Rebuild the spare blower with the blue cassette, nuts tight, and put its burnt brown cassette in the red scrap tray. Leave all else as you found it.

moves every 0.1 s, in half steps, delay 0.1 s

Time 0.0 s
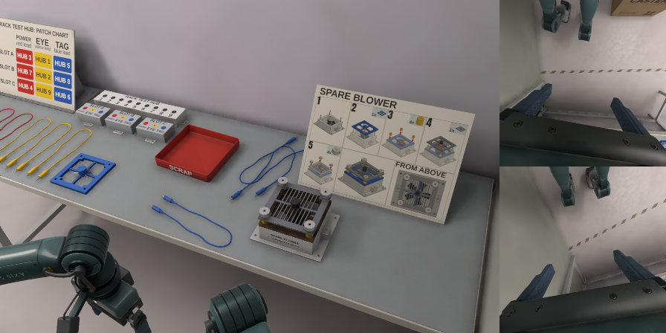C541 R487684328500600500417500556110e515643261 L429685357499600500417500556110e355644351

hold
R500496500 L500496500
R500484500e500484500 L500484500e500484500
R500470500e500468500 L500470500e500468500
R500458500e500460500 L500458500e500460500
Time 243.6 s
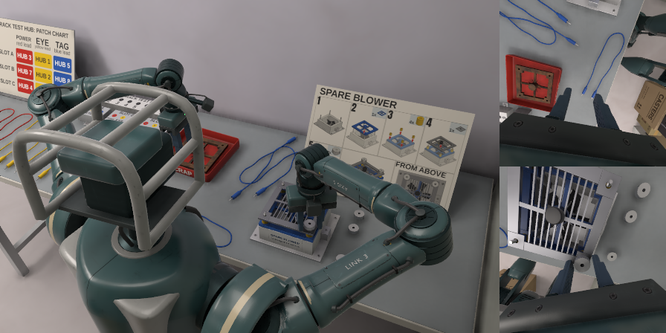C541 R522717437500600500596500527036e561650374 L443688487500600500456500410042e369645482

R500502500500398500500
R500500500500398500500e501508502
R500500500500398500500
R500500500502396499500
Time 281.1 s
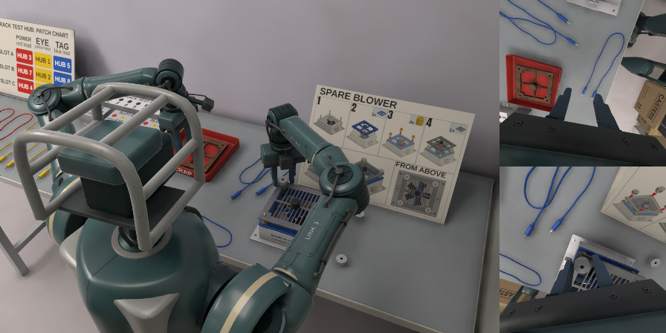C541 R508717478500600500593500536035e534656408 L443688487500600500456500410042e369645482

R500500500500398500500
R500500500500398500500
R500500500502398499500
R500500500502396499500
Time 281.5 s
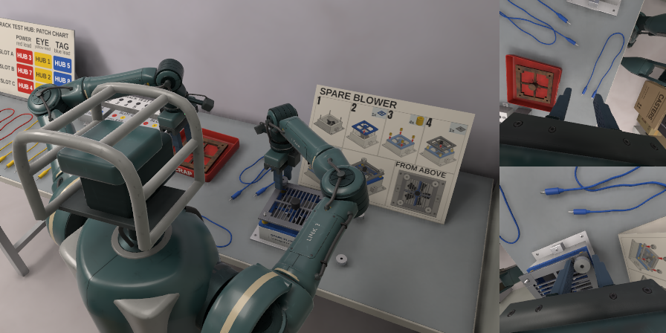C541 R508717478500600500540500591035e534658408 L443688487500600500456500410042e369645482

R500500500502398499500
R500500500502398499500
R500500500500398500500
R500500500500398500500
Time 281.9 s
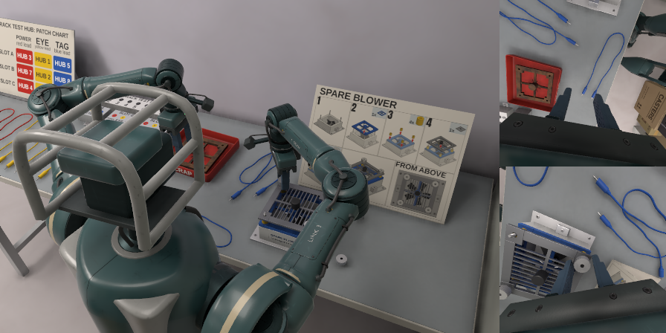C541 R508717478500600500464500593035e535660408 L443688487500600500456500410042e369645482

R500500500502398499500
R500500500502398499500
R500500500500396497500
R500502500500396497500e498498501
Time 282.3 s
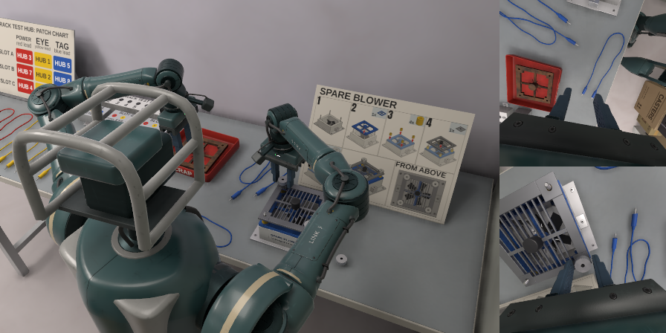C541 R508717478500600500409500540035e535661408 L443688487500600500456500410042e369645482

R500502500500404500485
R500500500500438500500
R500500500500474500500
hold
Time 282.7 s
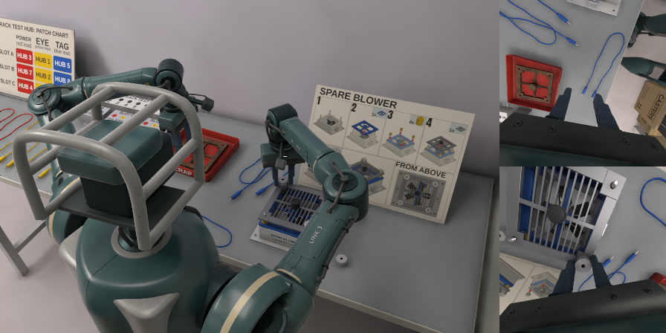C541 R508717478500600500401500484026e535661408 L443688487500600500456500410042e369645482

hold
R502500499500502500492
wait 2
R502500499500544500500
R502500499500586500500
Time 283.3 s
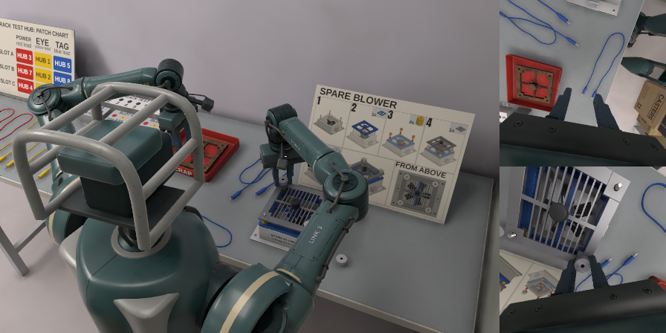C541 R508717478500600500401500487026e535660408 L443688487500600500456500410042e369645482

R502500499498602501500
R502500499498604501500
R500500500498604501500
R500500500498604501500
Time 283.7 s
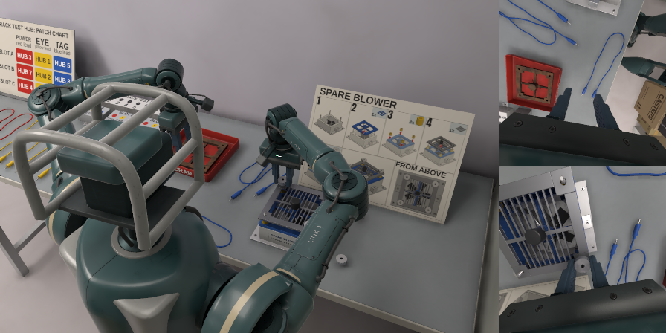C541 R508717478500600500420500560026e534660408 L443688487500600500456500410042e369645482

R500500500498602501500
R500500500500602500500
R500500500500602500500
R500500500498604501500e497488500
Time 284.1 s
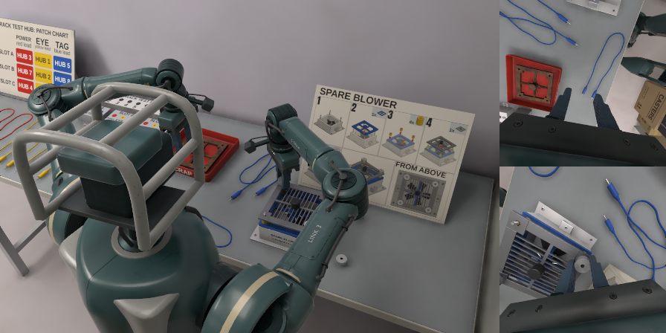C541 R508717478500600500485500599026e534659408 L443688487500600500456500410042e369645482

R498500501498604501500
R500500503498602501500
R500500503500602500500
R500500503500604500500
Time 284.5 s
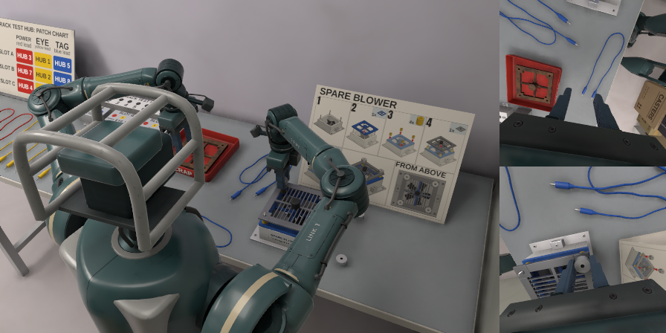C541 R508717478500600499560501580026e534657408 L443688487500600500456500410042e369645482

R500500503501604502500
R500500503501602502500
R500500503500602500500
R501500504498602501500
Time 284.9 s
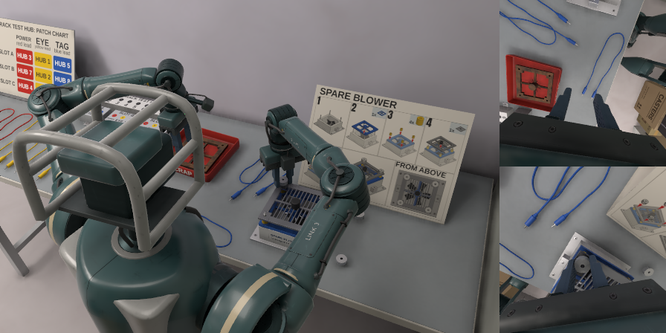C541 R508717478500600500599500515026e534655408 L443688487500600500456500410042e369645482

R502500503500604503500
R502500503500604500500
R502500503500604500504
R501500502500602500500
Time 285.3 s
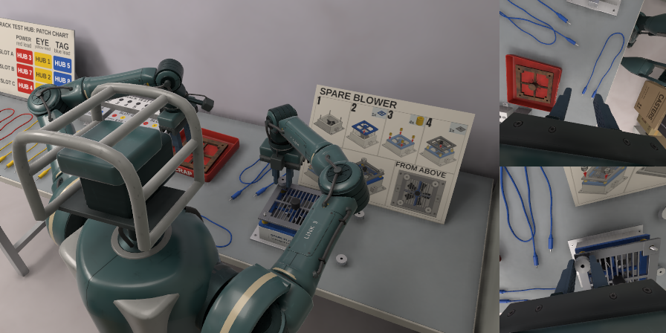C541 R508717478500600500580500440025e533654408 L443688487500600500456500410042e369645482

R500500500500602500504
R500500500500602500500e496484498
R500500500498602501500
R501500502498604501500
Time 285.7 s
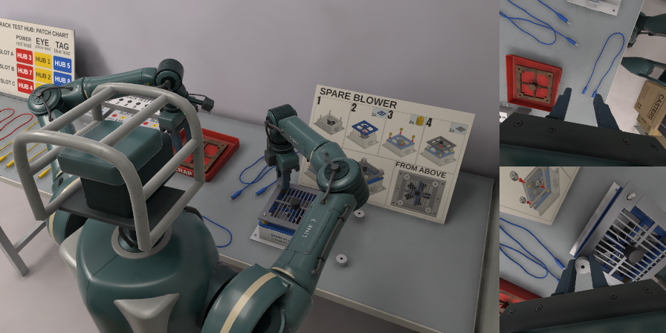C541 R508717478500600500515500401025e532651408 L443688487500600500456500410042e369645482

R501500502500604500500
R501500502500596500511
R501500502500562500500
R500500500500518500500
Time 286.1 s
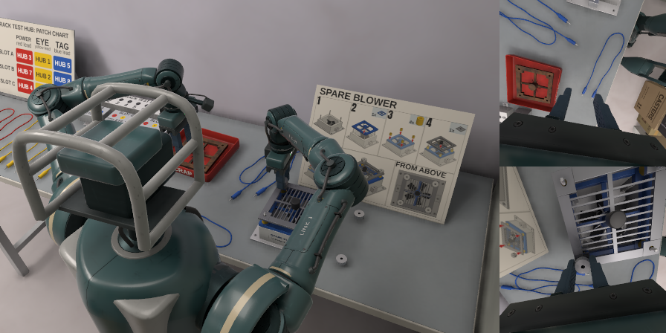C541 R509717478501600500445501416034e531649408 L443688487500600500456500410042e369645482

R500500500500464500500
R500500500500420500500
R500502500500400500500
R500500500500396500500
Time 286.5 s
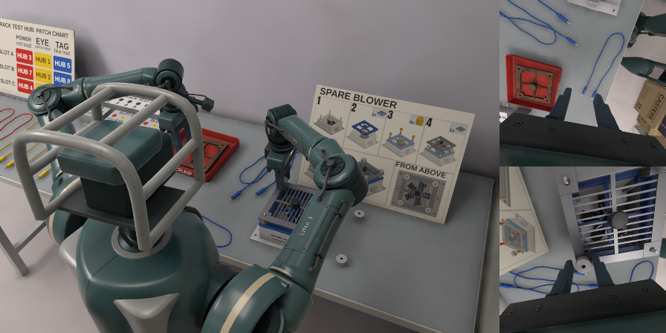C541 R508717478500600500468500405036e532650408 L443688487500600500456500410042e369645482

R500500500502396499500
R499500498502398499500
R499500498500398500500
R500500500500398500500
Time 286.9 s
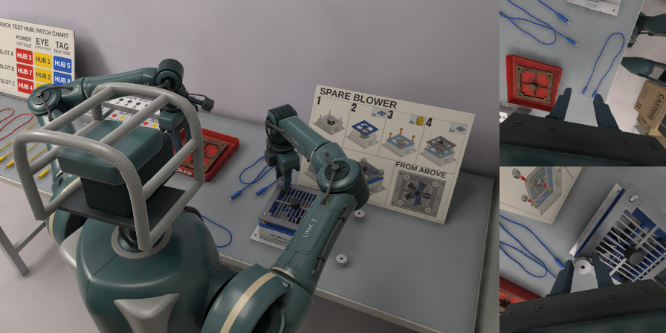C541 R508717478500600500554500416036e533654408 L443688487500600500456500410042e369645482

R501500502502398499500
R500500500502398499500
R500500500502398499500
R500500500500398500500
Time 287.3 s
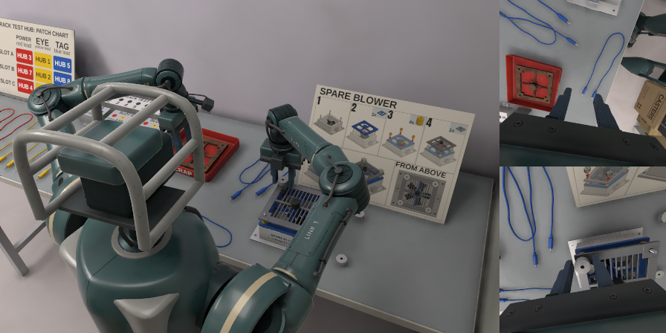C541 R508717478500600500598500478036e534656408 L443688487500600500456500410042e369645482

R500500500500398500500e498500501
R500500500502396499500
R500500500502396499500
R500500500500398500500
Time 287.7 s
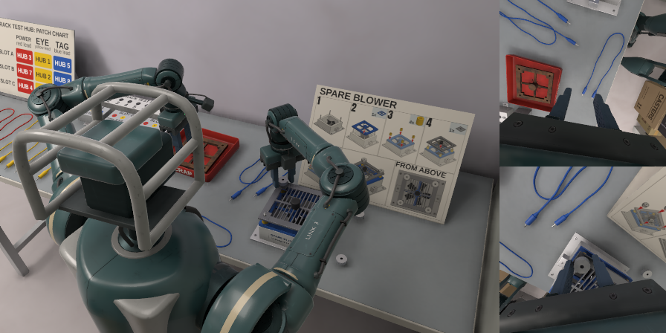C541 R508717478500600500584500554036e534657408 L443688487500600500456500410042e369645482

R500500500500398500500
R500500500502396499500
R500500500502396499500
R500500500500398500500
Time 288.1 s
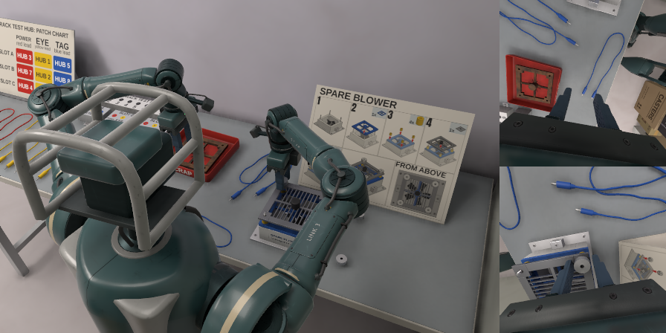C541 R508717478500600500522500598036e534658408 L443688487500600500456500410042e369645482

R500500500500398500500
R500500500502396499500
R500500500502398499500
R500500500502398499500
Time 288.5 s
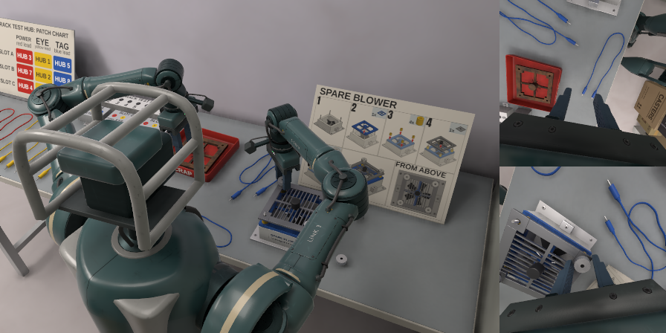C541 R508717478500600500446500584036e535660408 L443688487500600500456500410042e369645482

R500500500502398499500
R500500500500398500500
R500500500499398498500
R500500500500404497485
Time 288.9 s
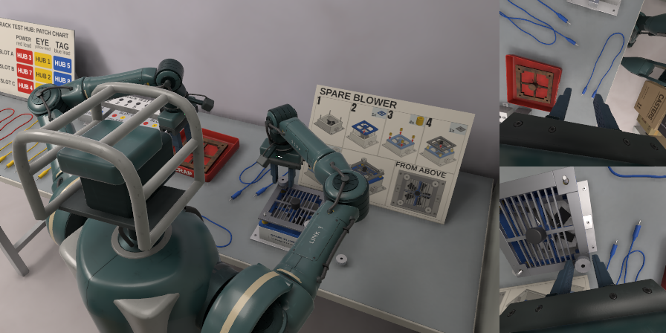C541 R509717478500600500402500522036e535661408 L443688487500600500456500410042e369645482

R500500500502438499500
R500500500500474500500
hold
R501500502500498500500
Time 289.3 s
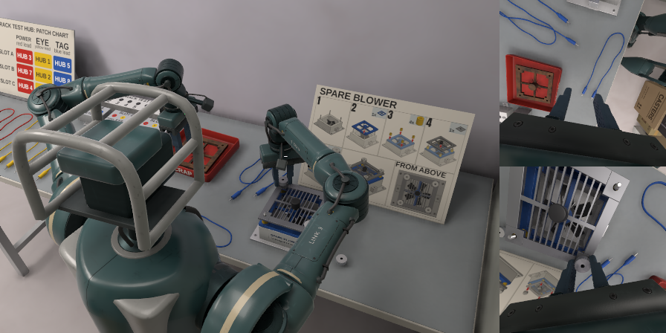C541 R508717478500600500401500483026e535661408 L443688487500600500456500410042e369645482

R501500502500500500492
hold
hold
hold
R503500500500544500500
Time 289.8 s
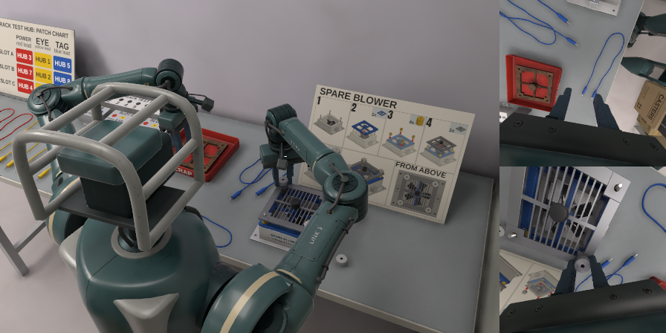C541 R508717478500600500401500483026e535661408 L443688487500600500456500410042e369645482

R503500500500588500500
R503500500498602501500e499490498
R501500502498604501500
R501500502500604500500
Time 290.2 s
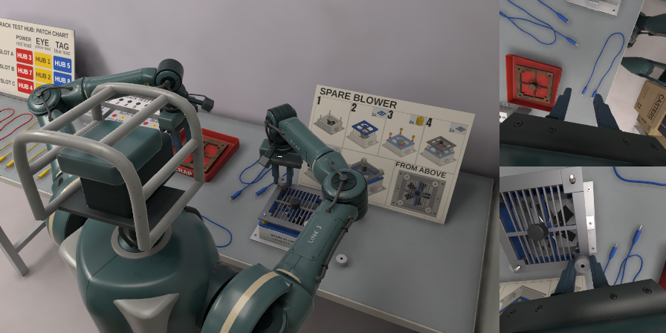C541 R508717478500600499410501543026e534660408 L443688487500600500456500410042e369645482

R501500502500604500500
R501500502500606500500
R501500502500602500500
R501500502501602502500
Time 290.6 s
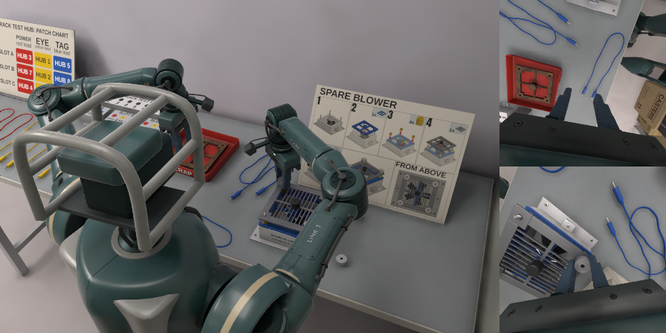C541 R508717478501600500476501597026e534659408 L443688487500600500456500410042e369645482

R501500502500604503500
R501500502498604501500
R501500502500604500500
R501500502500604500500
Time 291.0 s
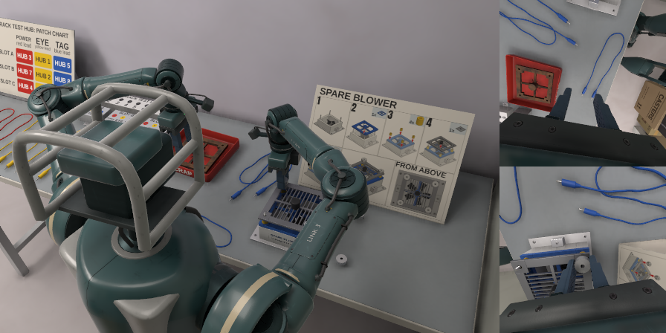C541 R508717478500600500551500586026e534658408 L443688487500600500456500410042e369645482

R501500502500604500500
R501502502498604501500
R501502502498604501500
R501502502500604500500e497486500
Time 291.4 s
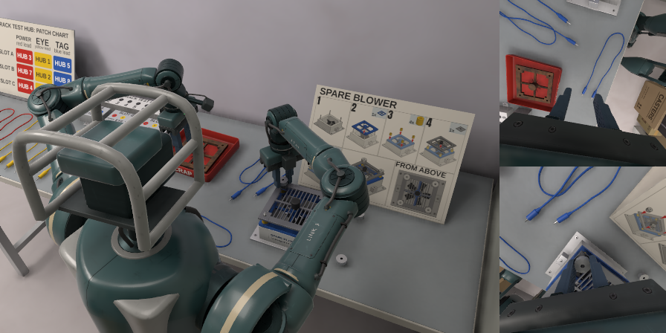C541 R508717478500600500594500534026e534657408 L443688487500600500456500410042e369645482

R501502502501604502500
R501502502501604502500
R501502502498604501500
R501502502498602501500
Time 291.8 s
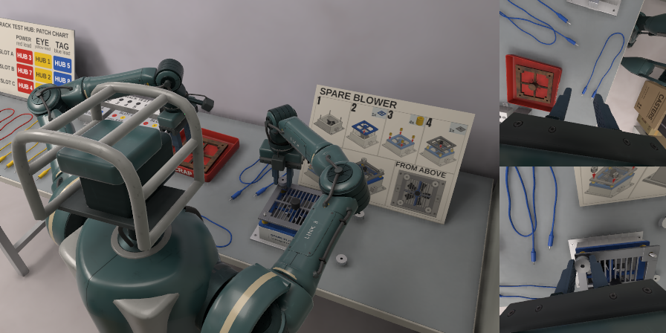C541 R508717478500600500586500449026e533654408 L443688487500600500456500410042e369645482

R501502502500604500500
R501502502500604500500
R501502502500602500500
R501502502498604501500
